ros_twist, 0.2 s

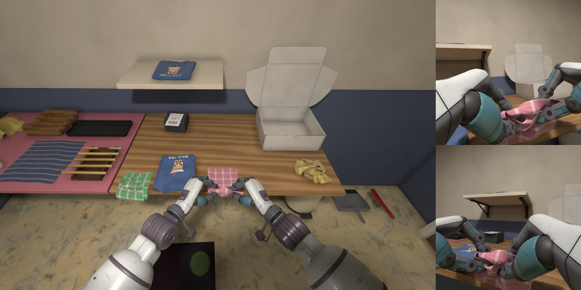R 596 -56 854, 44 64 -63, 81 3 59, 0, tips 21 47 155, 29 65 155, 6 61 155. L 606 16 847, 45 -62 -64, -80 3 -60, 0, tips 22 -46 152, 30 -65 154, 5 -64 153. Base. Head 0 43. Camera 165 -1 1503, 73 0 -68, 0 -100 0

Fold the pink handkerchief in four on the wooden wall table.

right_twist: {linear: {x: 0.049, y: -0.001, z: 0.014}, angular: {x: -0.02, y: 0.51, z: 0.01}}
right_gripper: {position: 0.000}
right_thumb: {thumb_x: 0.000, thumb_y: 0.000, thumb_z: 0.000}
right_index: {index_x: 0.000, index_y: 0.000, index_z: 0.000}
right_middle: {middle_x: 0.000, middle_y: 0.000, middle_z: 0.000}
left_twist: {linear: {x: 0.041, y: 0.005, z: 0.015}, angular: {x: 0.04, y: 0.55, z: 0.03}}
left_gripper: {position: 0.000}
left_thumb: {thumb_x: 0.000, thumb_y: 0.000, thumb_z: 0.000}
left_index: {index_x: 0.000, index_y: 0.000, index_z: 0.000}
left_middle: {middle_x: 0.000, middle_y: 0.000, middle_z: 0.000}
cmd_vel: {linear: {x: 0.000, y: 0.000}, angular: {z: 0.00}}
head: {pan: 0.00, tilt: 0.00}
